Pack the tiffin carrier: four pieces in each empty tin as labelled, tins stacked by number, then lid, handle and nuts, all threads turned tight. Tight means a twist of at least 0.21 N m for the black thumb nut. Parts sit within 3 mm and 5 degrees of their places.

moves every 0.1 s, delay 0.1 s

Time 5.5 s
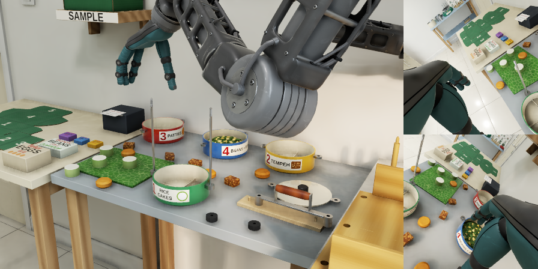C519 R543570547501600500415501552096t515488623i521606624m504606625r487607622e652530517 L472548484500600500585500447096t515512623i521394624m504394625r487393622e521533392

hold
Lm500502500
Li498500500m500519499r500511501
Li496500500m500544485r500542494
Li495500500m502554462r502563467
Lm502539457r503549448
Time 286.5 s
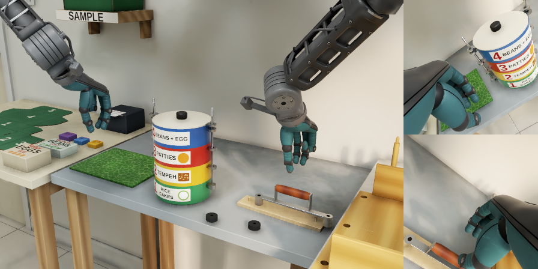C519 R553597481505600498557499582037t515521624i524573625m506573625r490540566e577477422 L436577498500600499447499415016t515469624i524438625m506438625r490460566e369485537

R502513497
hold
hold
hold
R495508503t500503500i500499500m500499500
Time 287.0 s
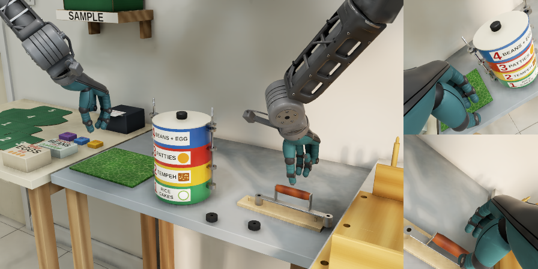C519 R554602479505600498557499582037t515521624i524573625m506573625r490540566e575480422 L436577498500600499447499415016t515469624i524438625m506438625r490460566e369485537

R492516505t500506499i500497500m500497499r500500498
R492524505t500502500i500499500m500499500r501500500
R497528502t500499500r500500501
R500525500
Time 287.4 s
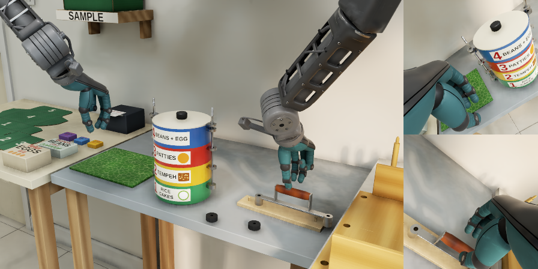C519 R551607481505600498557499582031t515525624i524571625m506571625r490540565e571485424 L436577498500600499447499415016t515469624i524438625m506438625r490460566e369485537

R500518500
R500509500
hold
hold
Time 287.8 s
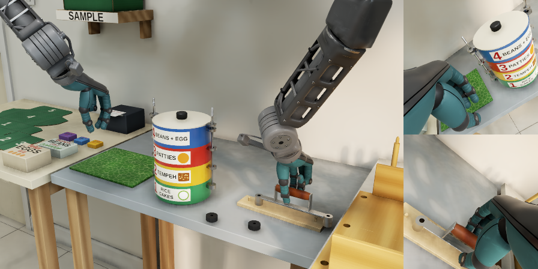C519 R551615481505600498557499582034t515522624i524571625m506572625r490540566e566490427 L436577498500600499447499415016t515469624i524438625m506438625r490460566e369485537

R501500500
Rt500505500i500495500m500494500
Rt500511500i500489500m500488500
Rt500511500i500489500m500489500
Rt500503499i500499499m500499499r500500499
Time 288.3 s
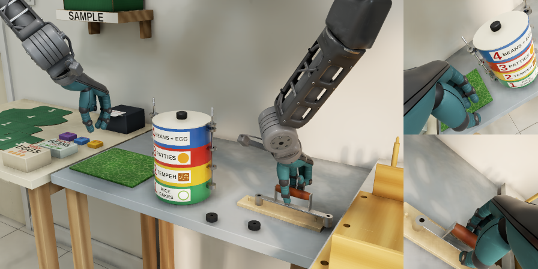C519 R551615481505600498557499582024t515527624i524566625m506566625r490540566e566490427 L436577498500600499447499415016t515469624i524438625m506438625r490460566e369485537

Rt501507498i499497499m500497498r500500497
Rt500499500i500499500m500499500r501500500
Rt500503500i500496500m500496500r500501500
Rt500506498i500496499m500496499r500501498
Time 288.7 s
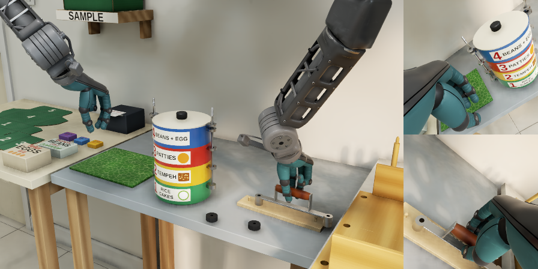C519 R551615481505600498557499582011t515535623i523561625m506560624r490540565e566490427 L436577498500600499447499415016t515469624i524438625m506438625r490460566e369485537

Rt501509498i499495499m500495499r500500497
Rm500496499r500500497
R500499500r500500497
R500494500t500506499i500495499m500496499r500500497
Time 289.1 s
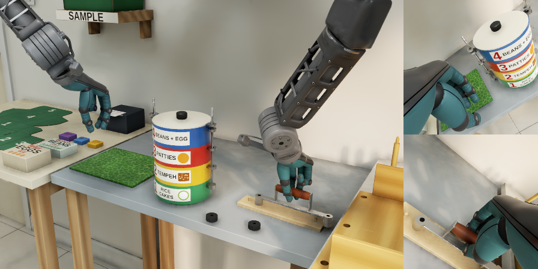C519 R551616481505600498557499582004t516538623i523558625m506557624r490541562e566490427 L436577498500600499447499415016t515469624i524438625m506438625r490460566e369485537

R500488500t500506498r500500497
R500485500r500501497
R499485500t501504499i499497499
R500490500t501501500i499498500m499498500r500501498
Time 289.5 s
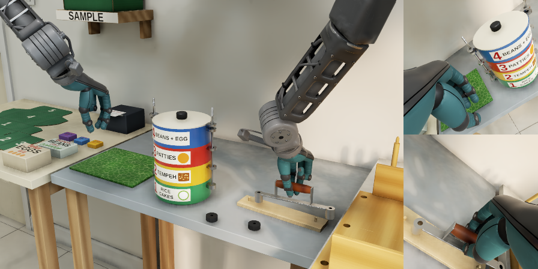C519 R551612481505600498557499582002t515539623i524557625m507556624r490541558e568488425 L436577498500600499447499415016t515469624i524438625m506438625r490460566e369485537

Rt501500501i500499500m500499500r500501500
Rt500499500m500501500r500500502
Ri500499500r500499503
R500498500t500499500m500501500r500499503
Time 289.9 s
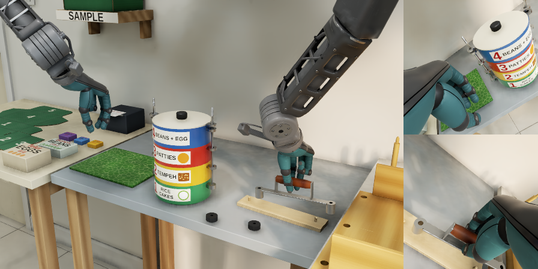C519 R551609481505600498557499582004t515537624i524557625m506556625r490542558e569486424 L436577498500600499447499415016t515469624i524438625m506438625r490460566e369485537

R500490500501501500500r500499503e507494499
R500480499503502501500m500499500r500499503
R499468501503503502500
R497459504503502502500r500500502
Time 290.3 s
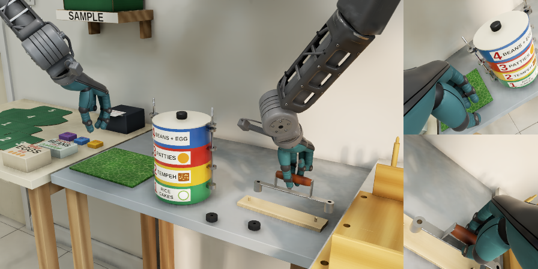C519 R551605481504600500559498581007t515535624i523557625m506557625r490541562e572484424 L436577498500600499447499415016t515469624i524438625m506438625r490460566e369485537

R493452510502501501500
R489449515
R484449520r500500501
R480452523
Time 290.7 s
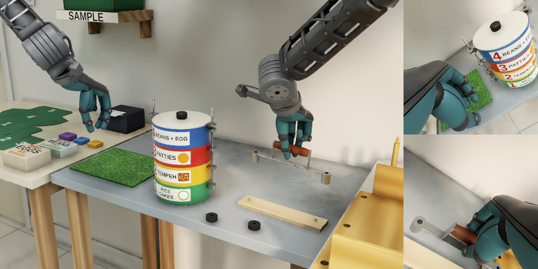C519 R548584486503600502560497580007t515535624i523557625m506556625r490541564e579472420 L436577498500600499447499415016t515469624i524438625m506438625r490460566e369485537

R475456525e500500500
R469459526
R465463527
R461467526
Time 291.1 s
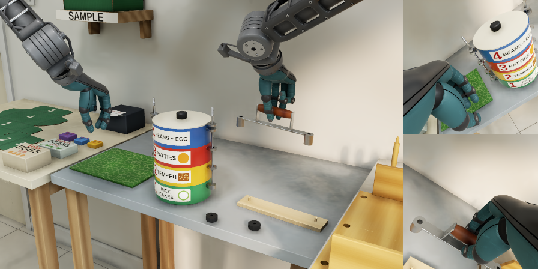C519 R539568495503600502560497580007t515535624i523557625m506556625r490541564e579473420 L436577498500600499447499415016t515469624i524438625m506438625r490460566e369485537

R457472524500499501500
R454475523501498501500
R452479520500497501500e460527504
R449482518500496500500e457526507
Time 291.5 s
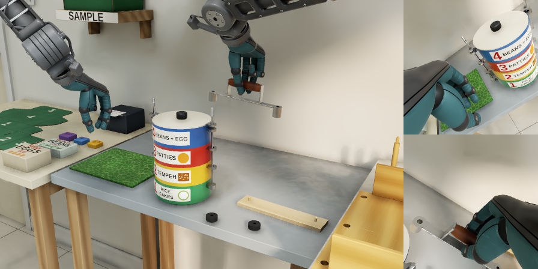C519 R521555505502600502559497580007t515535624i523557625m506556625r490541564e565483419 L436577498500600499447499415016t515469624i524438625m506438625r490460566e369485537

R447486516e454523508
R446490513500498501500e452519509
R451495509e457515509
R458500506500499500500
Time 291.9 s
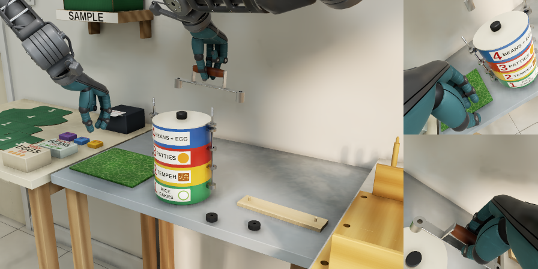C519 R500549512502600502556497583007t515535624i523557625m506556625r490541564e546493422 L436577498500600499447499415016t515469624i524438625m506438625r490460566e369485537

R469506502
R480509501
R491507500
hold
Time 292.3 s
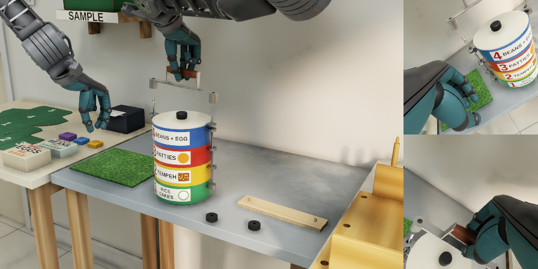C519 R486551514502600502555497583007t515535624i523557625m506556625r490541564e534496425 L436577498500600499447499415016t515469624i524438625m506438625r490460566e369485537

hold
hold
hold
R500500500499500499500
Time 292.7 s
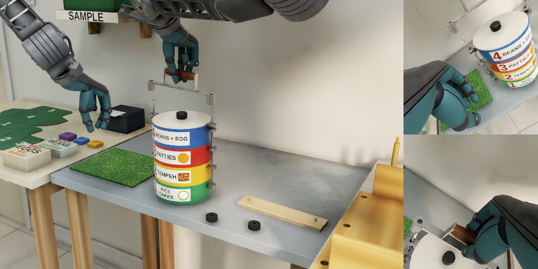C519 R485552514502600502555497583007t515535624i523557625m506556625r490541564e533496425 L436577498500600499447499415016t515469624i524438625m506438625r490460566e369485537

R500501501498500498500
R500502501497501497500
R500502501496501496500
R500502501497501497500
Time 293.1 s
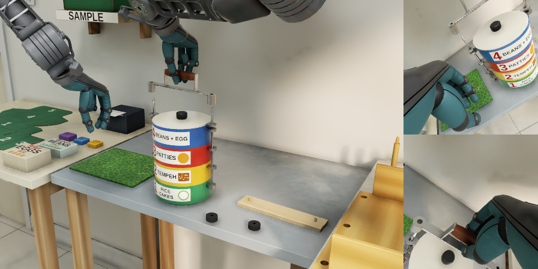C519 R485552514504600500556498583007t515535624i523557625m506556625r490541564e532497426 L436577498500600499447499415016t515469624i524438625m506438625r490460566e369485537

R500503501498500498500
R500504500499500499500
R500504500
R500504500
